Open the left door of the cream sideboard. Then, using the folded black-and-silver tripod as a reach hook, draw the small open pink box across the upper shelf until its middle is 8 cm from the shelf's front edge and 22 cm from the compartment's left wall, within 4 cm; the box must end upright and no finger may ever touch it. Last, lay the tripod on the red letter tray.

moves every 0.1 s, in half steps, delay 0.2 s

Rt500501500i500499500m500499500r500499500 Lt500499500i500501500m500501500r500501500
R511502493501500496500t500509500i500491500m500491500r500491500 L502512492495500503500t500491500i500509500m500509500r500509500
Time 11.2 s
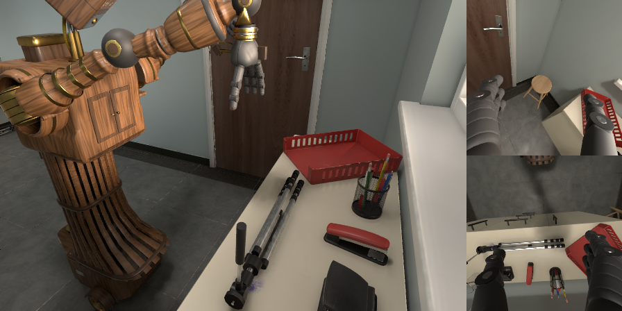C529 R504555440500600500543500590126t500425645i523574647m500574647r477574647e423524446 L512528594581553525541479411126t500576645i523426647m500426647r477426647e423542640

R527508481504498489500t500512500i500488500m500488500r500488500 L507530479488500505500t500488500i500512500m500512500r500512500
R545518466506498481500t500511499i500489499m500489499r500489499e512542475 L517554461479500508500t500489500i500511500m500511500r500511500
R555520454509496473500t500508499i500490499m500490499r500490499e511536466 L521572448471498512500t500491500i500511500m500511500r500511500e532532491
R559522447508496469500t500507500i500489500m500489500r500489500e513552460 L521580442467498512500t500493500i500511500m500511500r500511500e532530491
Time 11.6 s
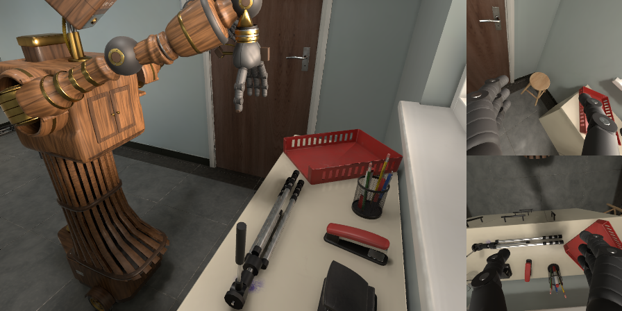C529 R508557437506600502542496591111t500434646i523563647m500563647r477563647e425529444 L513532591580556522542474413113t500566645i523436647m500436647r477436647e425543639

R552520443508496467500t500506500i500488500m500488500r500488500 L518580438467498512500t500494500i500511500m500511500r500511500e528534492
R537516451507496473500t500507500i500488500m500488500r500488500 L514566450472500510500t500494500i500511500m500511500r500511500e526528491
R522508463504498482500t500507499i500488500m500488500r500488500 L508542467480500508500t500493499i500511500m500511500r500511500e514516496
R514502477502498488500t500508499i500488500m500488500r500488500 L504526480487500506500t500492499i500511500m500511500r500511500e507506498
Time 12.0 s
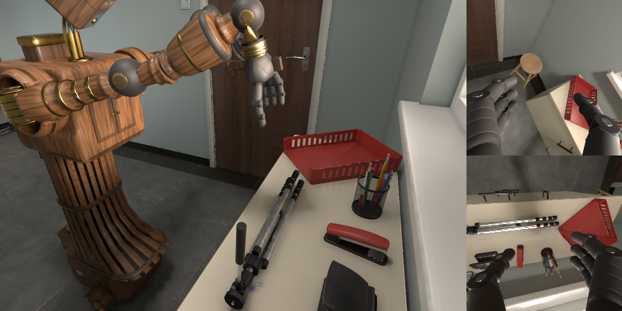C529 R520561426528596509537481591090t500442645i523550647m500550647r477550647e428541435 L518550578574567508546458422092t500558646i523449647m500449647r477449647e432550637

R511498480502498488500t500509500i500489500m500489500r500489500 L503522484489500503500t500491500i500511500m500511500r500511500e508504496
R511502478503496490500t500510500i500495500m500495500r500495500 L504524482489500503500t500490500i500512500m500512500r500512500e510512495
R514504477503496490500t500511500i500496500m500496500r500496500 L504524480490500505500t500490500i500510500m500510500r500510500e531552487
R514502471504496489500t500511500i500498500m500498500r500498500 L506530475487498506500t500490500i500505500m500505500r500505500e555592472
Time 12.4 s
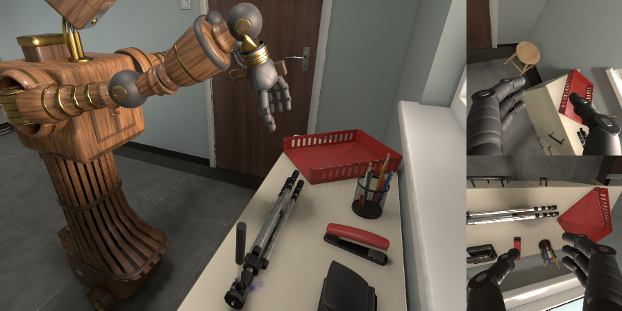C529 R524562420537592511533476591068t500451645i523536647m500536647r477536647e428547431 L519557573572570501548452427070t500550645i523462647m500462647r477462647e434553637

R514502450507492479500t500501500i500499500m500499500r500499500 L511550459479498508500t500490500i500504500m500504500r500504500e550586468
R511498428509486471500t500507499i500495499m500495499r500495499 L514570444471496512500t500488500e531566476
R495496412510478470500t500504500i500499500m500499500r500499500 L511578434466496514500t500497499i500504499m500504499r500504499e522560476
R482492412508474467500t500509499i500496500m500496500r500496500 L507578431466496514500t500488497i500508498m500508498r500508498e519566474
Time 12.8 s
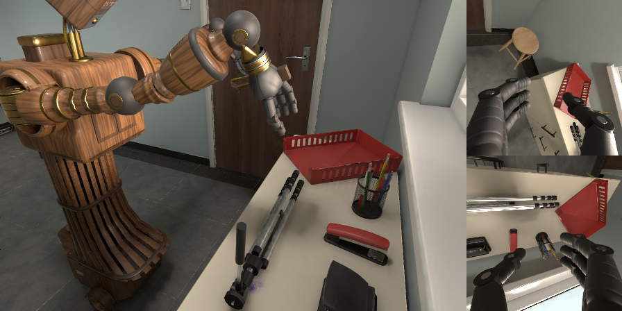C529 R527563411547586517525468592057t500459645i523534647m500534647r477534647e427550425 L521566566567573492552445434051t500539645i523470647m500470647r477470647e443568632

R479494415507474466500t500517497i500493499m500493499r500493499 L507580433465496516500t500497500i500501500m500501500r500501500e515572471
R480494418505476464500t500501500i500502500m500502500r500502500 L509578433465496516500t500489498i500503499m500503499r500503499
R480498418502480461500 L507578433463494516500t500500501i500496501m500496501r500496501
R481504414498486460500 L503578432463494516500
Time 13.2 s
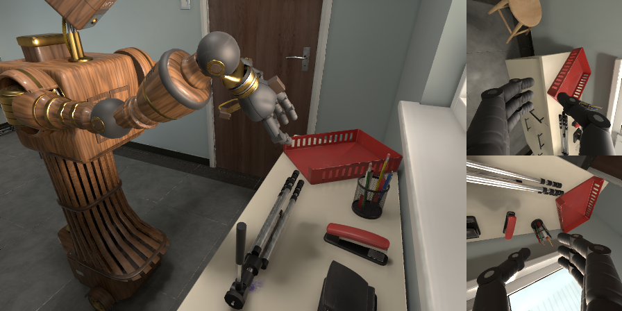C529 R525561393562571532498460592040t500471644i523529646m500529646r477529646e422560411 L523584551559576474561437452038t500530644i523475646m500475646r477475646e447583627

R481502416497492457500 L501578431465494516500
R479500420496494455500 L501578431465494516500
R473498420494494454500 L499578430463494516500
R466496422494496454500 L497578432463492516500
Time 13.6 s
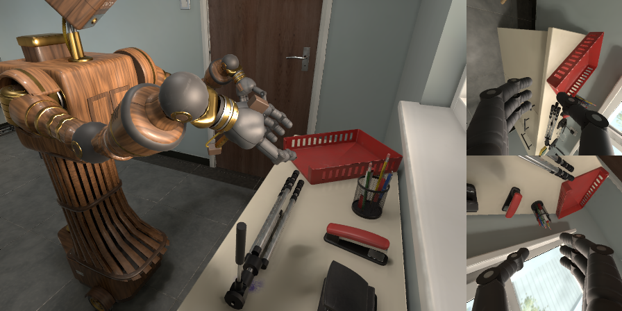C529 R521561374578549538477465591051t500465645i523534646m500534646r477534646e415570398 L524602535552574456571435473041t500530645i523472647m500472647r477472647e448600618

R456496427493498456500 L493576431463492516500
R451500432494500460500 L491576430465492516500
R447508435494502467500 L487576429465490516500
R444514440494502473500 L487576429463488517500
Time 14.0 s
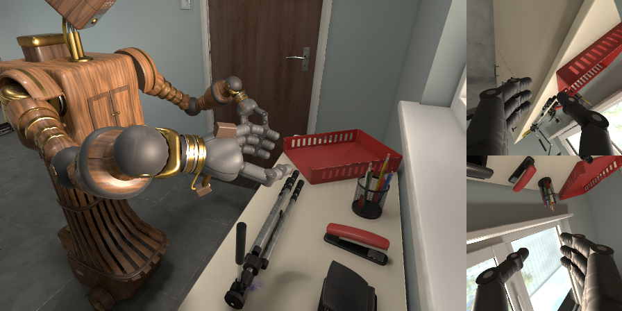C529 R513560357589523538466480592051t500465645i523534646m500534646r477534646e404581388 L523619519546565440579439495041t500530645i523472647m500472647r477472647e442619608

R441520443494504479500 L485576428463488517500
R441528448493504483500 L483574427465488516500
R441538454494504486500 L480574426465488516500
R442544458495504490500 L478572426465486518500
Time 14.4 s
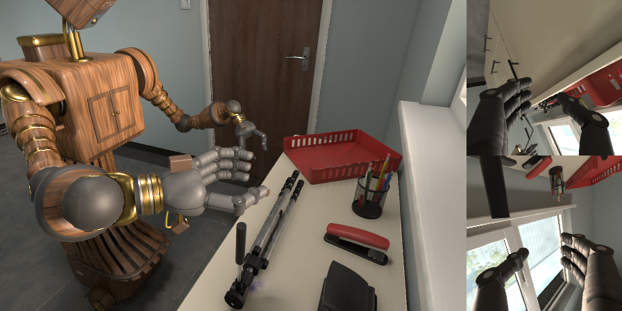C529 R501563344593508535465491593051t500465645i523534646m500534646r477534646e393590381 L520636503544553427586452518041t500530645i523471647m500471647r477471647e432636592

R445552463496504492500 L476570425465484518500
R449558469497504495500 L474568424467484519500
R455566475497502495500 L473566422467482519500
R462568481497502497500 L473562422469482517500
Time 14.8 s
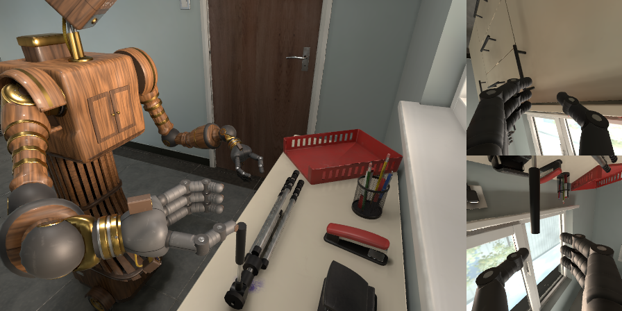C529 R488574335595502532468497595051t500465645i523534646m500534646r477534646e380598377 L516651486546538420588472538041t500530645i523471647m500471647r477471647e417648574

R471562486499502497500 L473552433474484515500
R480550491 L477540446479486514500
R487538496 L485528462486490510500
R492526499498500499500 L490518474491494508500
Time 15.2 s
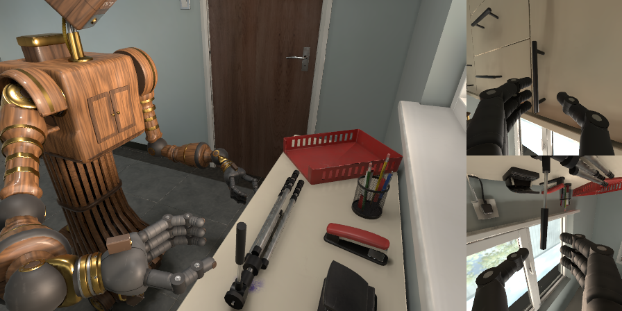C529 R481588331595500531469499595051t500465645i523534646m500534646r477534646e371605377 L510664470553527419585493553041t500530645i523471647m500471647r477471647e403652555

R496512501 L496510486
L499502497
hold
hold
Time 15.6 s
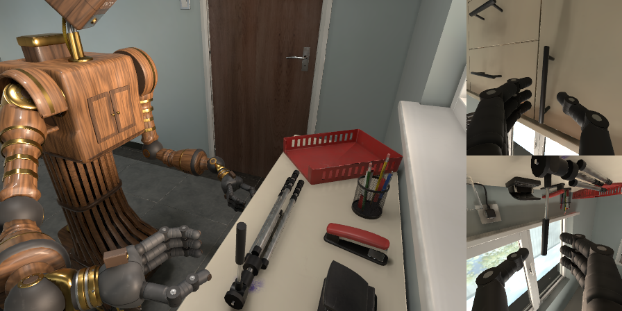C529 R479592331595500530470500595051t500465645i523534646m500534646r477534646e369607377 L509667465555524420583500556041t500530645i523471647m500471647r477471647e399652549

hold
L501500496t500499500i500501500m500501500r500501500
L513504479t500495500i500505500m500505500r500505500
L525508462
L529508455t500495500i500505500m500505500r500505500
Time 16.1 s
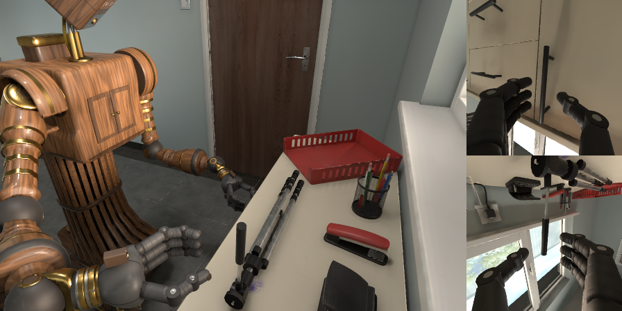C529 R479592331595500531469500595051t500465645i523534646m500534646r477534646e369607377 L509667465555525420583500556041t500530645i523472647m500472647r477472647e399652548

L526508458t500495500i500505500m500505500r500505500
L521506469498500499500t500495500i500505500m500505500r500505500
L513504479t500495500i500505500m500505500r500505500
L507502490t500495500i500505500m500505500r500505500
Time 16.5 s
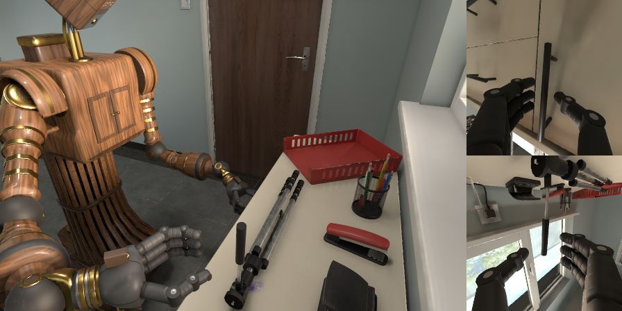C529 R479592331595500531469500595051t500465645i523534646m500534646r477534646e369607377 L514669456555524420583500556030t500525645i523477647m500477647r477477647e406651541

Lt500495500i500505500m500505500r500505500
Lt500495500i500505500m500505500r500505500
Lt500495500i500505500m500505500r500505500
Lt500495500i500505500m500505500r500505500
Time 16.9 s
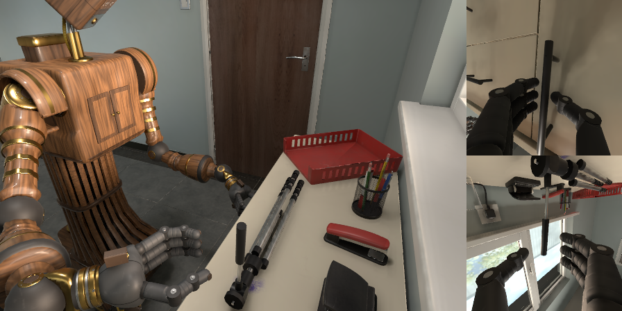C529 R479592331595500531469500595051t500465645i523534646m500534646r477534646e369607377 L517670453555524420583500556018t500519645i523483647m500483647r477483647e408650539

Lt500495500i500506500m500506500r500506500
Lt500495500i500506500m500506500r500506500
Lt500495500i500506500m500506500r500506500
Lt500495500i500505500m500505500r500505500
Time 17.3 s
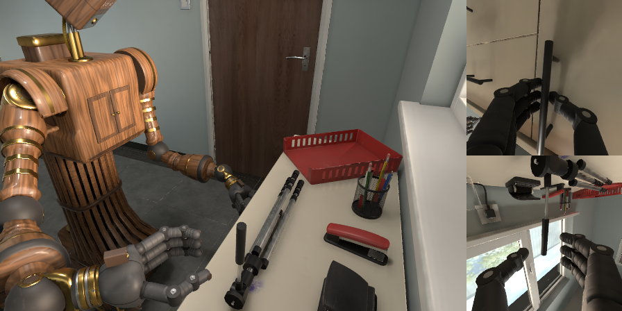C529 R479592331595500531469500595051t500465645i523534646m500534646r477534646e369607377 L516670453555524420583500556007t500514645i523489647m500489647r477489647e408650539

Lt500495500
Lt500497499i500503499m500502499r500502499
Lt500489494i500507496m500507496r500505497
L497500501t500488493m500508496r500506497
